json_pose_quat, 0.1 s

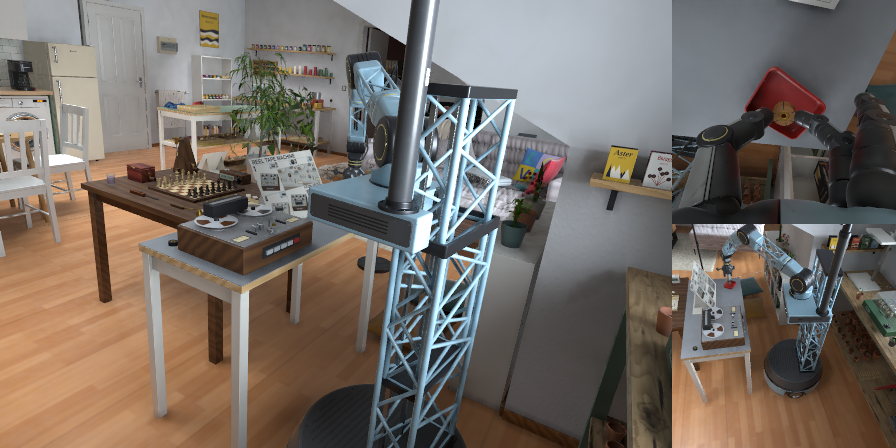R 627 -583 62, 0 0 -100, 19 -98 0, 27, tips 0 -26 175, 30 100 175, 0 24 177, -30 99 175. Base. Camera -507 1002 630, 57 -75 -33, -78 -63 8
{"arm": {"position": [0.627, -0.583, 0.062], "rotation": [0.000, 0.995, 0.098, -0.002], "gripper": 0.027, "thumb": [0.000, -0.026, 0.175], "index": [0.030, 0.100, 0.175], "middle": [0.000, 0.024, 0.177], "ring": [-0.030, 0.099, 0.175]}, "base": [0.000, 0.000, 0.000]}

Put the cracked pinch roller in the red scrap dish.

{"arm": {"position": [0.626, -0.583, 0.058], "rotation": [0.001, 0.995, 0.098, -0.002], "gripper": 0.013, "thumb": [0.000, -0.015, 0.172], "index": [0.030, 0.099, 0.175], "middle": [0.000, 0.008, 0.171]}}
